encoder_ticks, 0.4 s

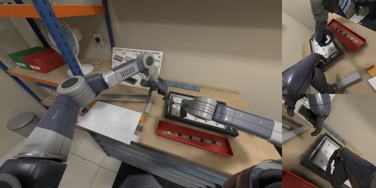R joints 65 87 -89 128 49 -87 83, 431 -245 63, 5 -2 -100, 94 -35 5, 2, tips 18 34 106, 19 58 107, 7 45 65, -10 42 59, -22 41 53. L joints -2 94 -82 53 106 -76 -56, 526 -115 111, 19 11 -98, 29 94 16, 47, tips 15 -4 123, 15 -89 124, 6 -44 74, -10 -40 66, -21 -39 59. Torso joints 494. Base. Camera 117 -4 514, 73 -2 -68, -3 -100 0
2792,3040,1035,3504,2603,1054,2992,2,18,34,106,19,58,107,7,45,65,-10,42,59,-22,41,53,2025,3121,1117,2652,3255,1178,1410,47,15,-4,123,15,-89,124,6,-44,74,-10,-40,66,-21,-39,59,494,0,0,2048

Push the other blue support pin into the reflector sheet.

2923,3025,1018,3418,2612,1196,2826,0,18,36,105,19,55,106,7,45,65,-10,41,59,-21,41,54,2025,3122,1118,2651,3256,1176,1409,48,15,-5,123,15,-90,124,6,-44,74,-10,-40,66,-21,-39,59,493,0,0,2048
